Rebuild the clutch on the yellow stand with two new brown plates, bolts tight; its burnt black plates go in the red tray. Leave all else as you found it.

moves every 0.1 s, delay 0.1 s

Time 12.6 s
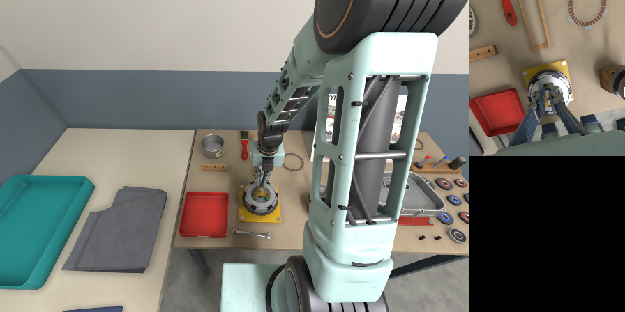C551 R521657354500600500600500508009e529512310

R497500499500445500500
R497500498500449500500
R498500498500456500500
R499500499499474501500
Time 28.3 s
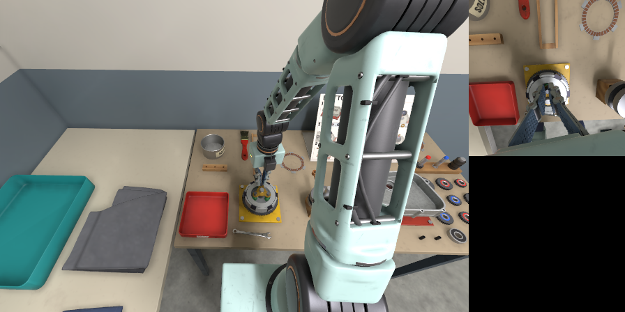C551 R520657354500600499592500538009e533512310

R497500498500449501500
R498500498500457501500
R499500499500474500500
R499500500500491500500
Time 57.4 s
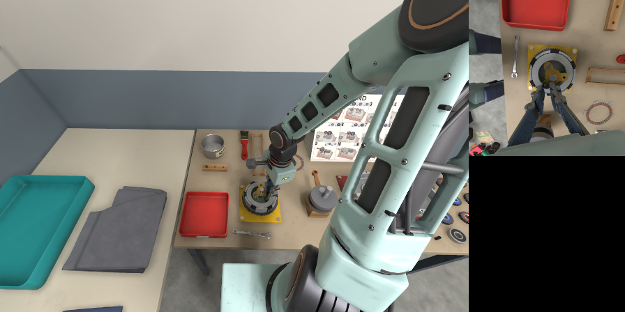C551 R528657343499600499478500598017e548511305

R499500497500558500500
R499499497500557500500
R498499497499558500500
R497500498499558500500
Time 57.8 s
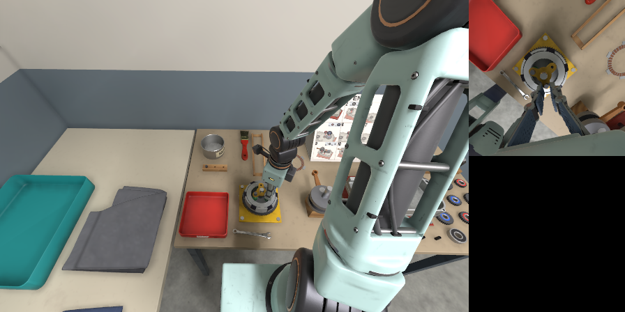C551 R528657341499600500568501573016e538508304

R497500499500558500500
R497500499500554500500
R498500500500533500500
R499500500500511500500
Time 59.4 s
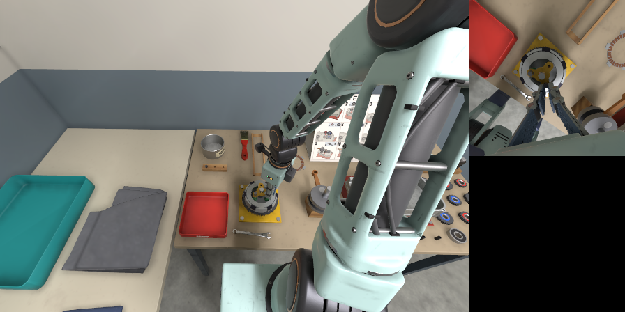C551 R528657342499600499552501585009e541509304

R499500503500446500500e521505502
R499500503500450500500
R498500502500456501500
R498500501500474501500
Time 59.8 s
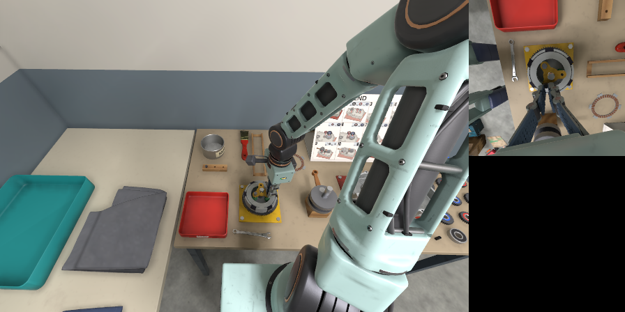C551 R528657343500600499474501597009e549511305

R499500500501491500500
hold
hold
R500500498499519501507
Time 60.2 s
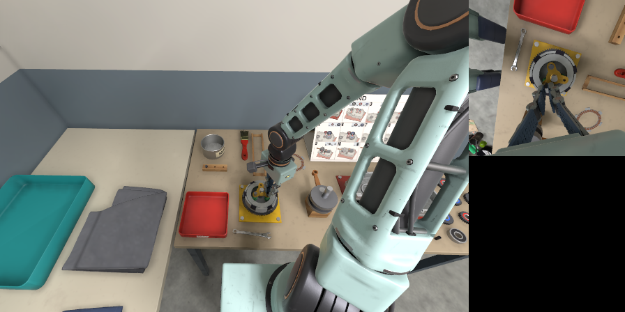C551 R528657344500600500452500588009e551511305

R500500497499539501500
R500500496500550500500
R500500496500556500500
R499500497500558500500
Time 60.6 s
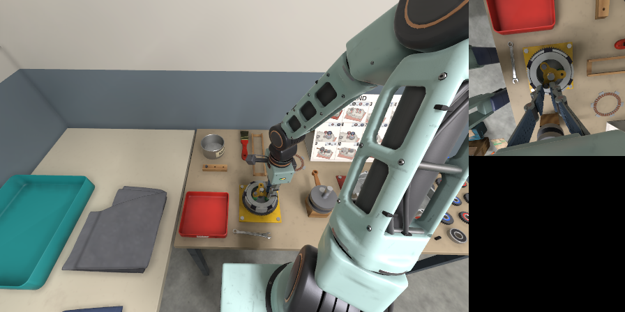C551 R528657343499600499498501600016e546510305

R499500497500558500500
R497500497500559500500
R497500497499558500500
R497500499499558500500
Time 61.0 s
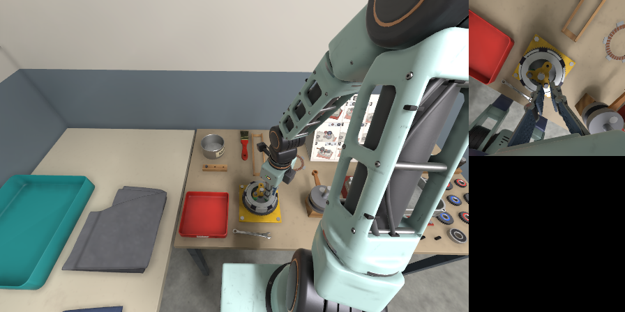C551 R528657341499600500576501565016e538508304

R497500500500554500500
R498499500500533500500
R499500499500511500500
R500500500
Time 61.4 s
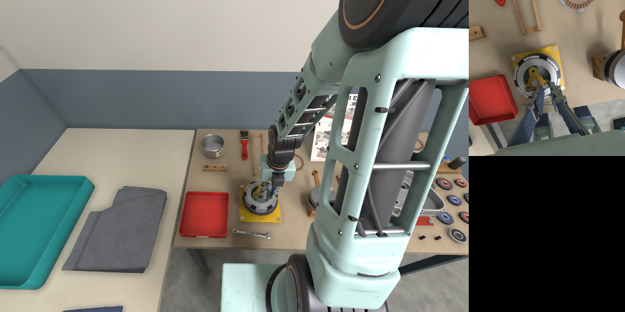C551 R526657341499600500600501497016e532508303

R500500500500500500500
hold
R500500500500499500492
R500500500500494500500
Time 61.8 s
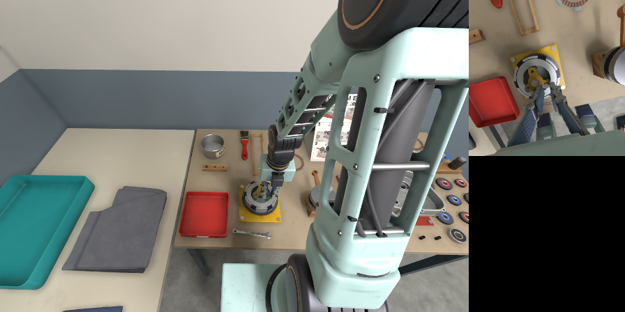C551 R526657341499600500600501497016e532508303

R501500500500486500500
R502500500500470500500
R502500501500455500497
R502500501500447500500
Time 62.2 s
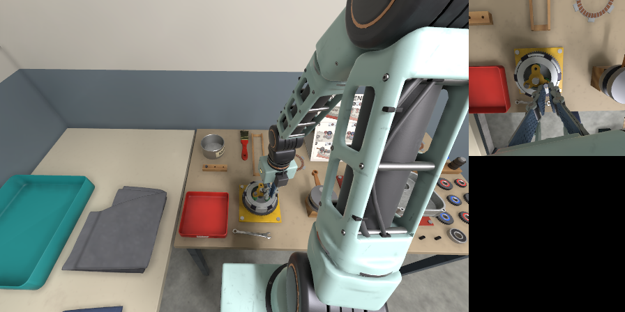C551 R527657341499600500592501539009e536508304

R502500502500445500500
R502500502500444500500
R501500503500444500500
R500500503500444500500
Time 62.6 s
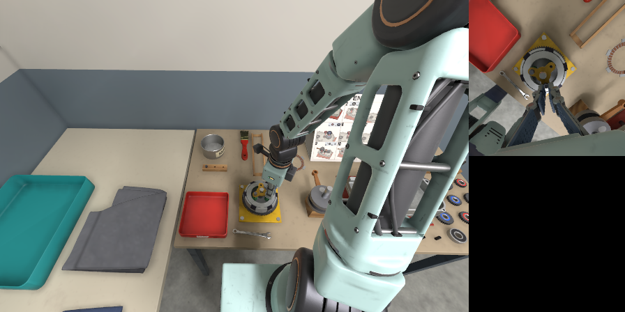C551 R528657342499600499543501590009e541509304

R499500503501445500500
R499501502501450501500
R498501502500457501500
R499501501500474500500
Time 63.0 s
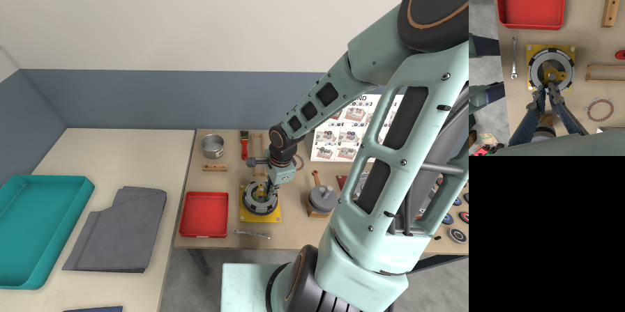C551 R528657344499600500467500594009e548510305

R499501500500491500500
hold
hold
R500501498500519500507
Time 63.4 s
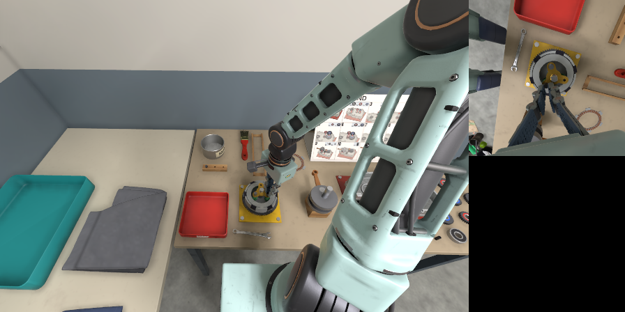C551 R528657344499600500452500588009e551511305

R500501497500539500500
R500500496500550500500
R500499496500556500500
R499500496500558500500
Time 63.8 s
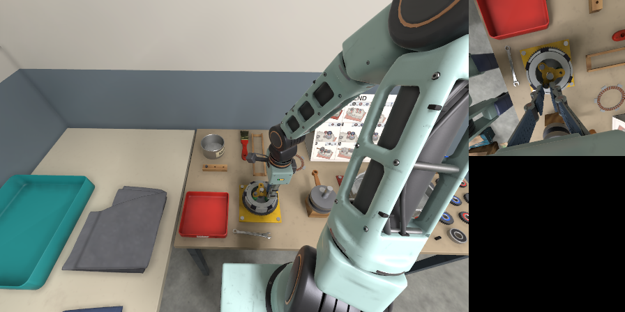C551 R528657343499600500509500600016e546510305

R498500497499557500500
R498500498499558500500
R498499498500558500500
R497500498500558500500
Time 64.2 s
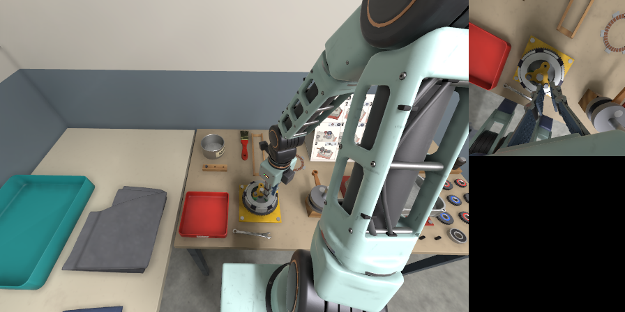C551 R527657341499600499582501557016e538508304

R496500499500554500500
R497500500500534500500
hold
hold
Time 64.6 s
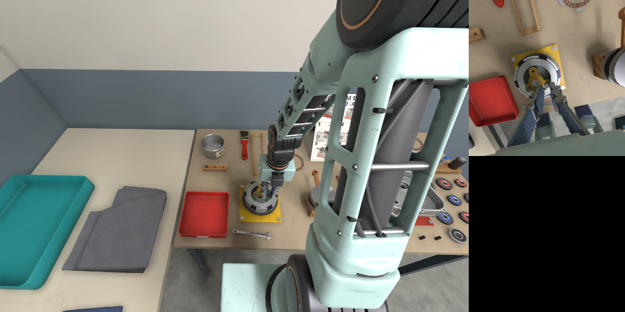C551 R526657341499600500600501497016e532508303

R501500500500500500500
hold
R500500500500499500492
R500500500500494500500
R501500500500486500500
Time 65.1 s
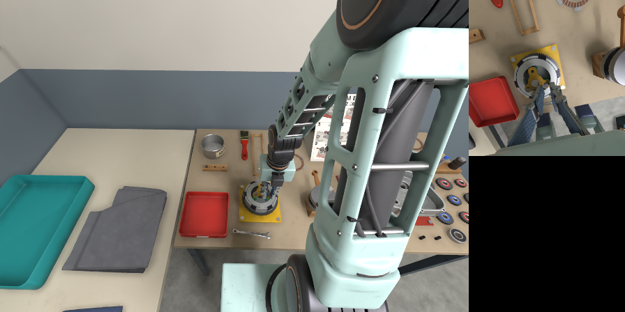C551 R527657341499600500600501500010e532508303

R501500501500470500500
R502500501500455500497
R502500502500447500500
R502500502500445500500
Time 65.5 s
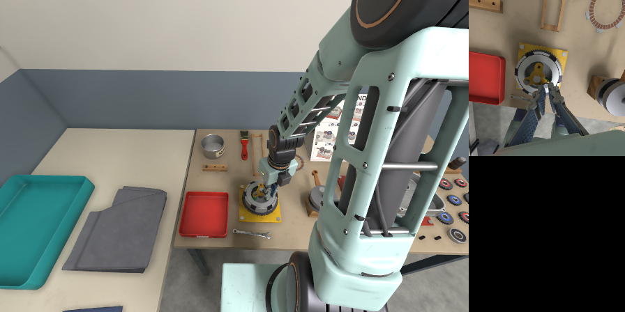C551 R527657341499600499588501547009e535508304

R501500503500444500500
R501500503500444500500
R500500503501444500500
R499500503501445501500e522505502
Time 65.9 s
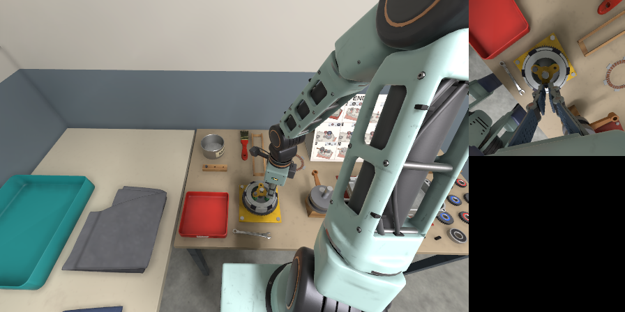C551 R528657343500600500512500599009e544509304

R499500503500450501500
R498500502500456500500
R498500501500474500500
R499500500500491501500
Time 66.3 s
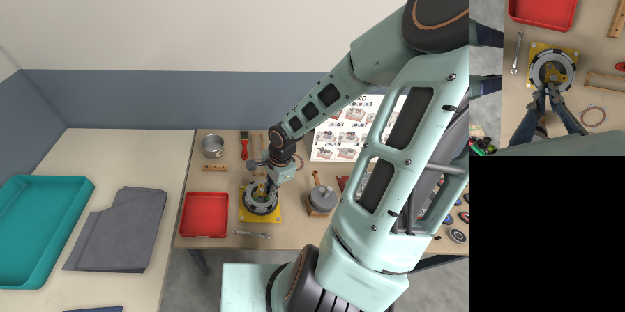C551 R528657344500600499453500589009e551511305

hold
hold
R499500498500519500507
R500500497500539500500
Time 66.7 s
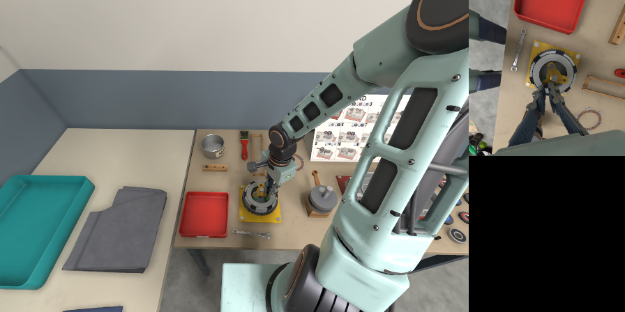C551 R528657344499600500455500589010e551511305

R500500496500551500500
R500500496500555500500
R499500497500558500500
R499500497499559500500
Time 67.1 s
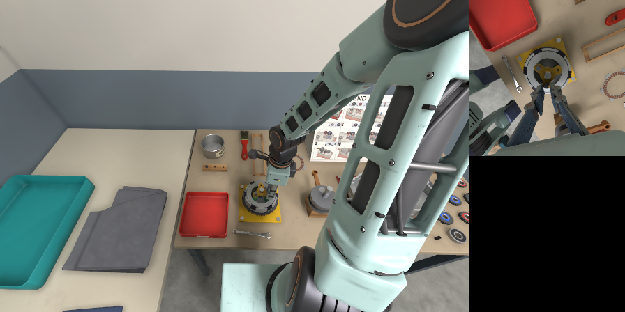C551 R528657342499600500530500595016e544509304

R498500497499558500500
R497500498500558500500
R496499498500558500500
R497499499500554500500
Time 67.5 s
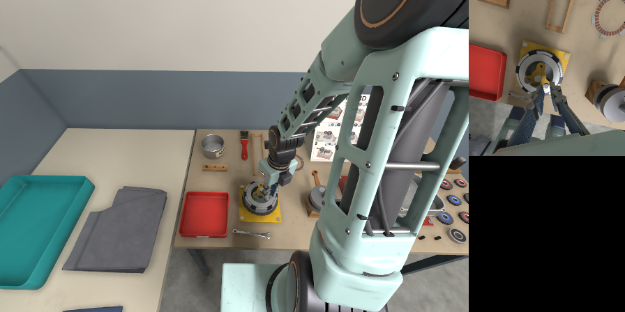C551 R527657341499600500596501527016e534508303

R498500500500534500500
R499500500500512500500
hold
hold
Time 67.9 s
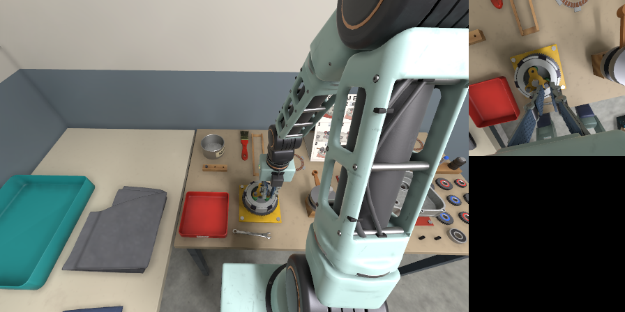C551 R526657341499600500600501496016e532508303

R501500500500493500492
R501501500500485500500
R502501500500470500500
R502500501500455500500
